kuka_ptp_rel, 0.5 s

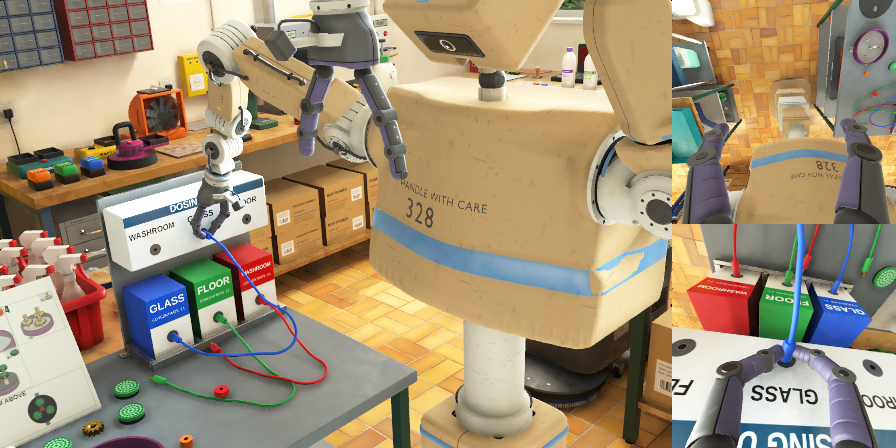R joints -31 127 -81 97 23 2 99, 71 -770 1083, 5 -38 -92, 99 14 0, 7, tips 0 -7 143, 0 17 145. L joints 165 -10 -147 68 -4 94 -60, 340 68 1463, 0 0 -100, 0 -100 0, 126, tips 0 75 146, 0 -74 147. Torso joints 670. Base. Camera 820 631 1660, -59 -73 -35, -76 65 -7

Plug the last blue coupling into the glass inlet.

R: PTP_REL {A1 0.21, A2 1.00, A3 -0.14, A4 2.35, A5 -0.04, A6 -1.28, A7 -0.47}
R: GRIP(0.0)
L: PTP_REL {A1 0.08, A2 0.10, A3 -0.03, A4 0.16, A5 0.02, A6 -0.06, A7 -0.04}
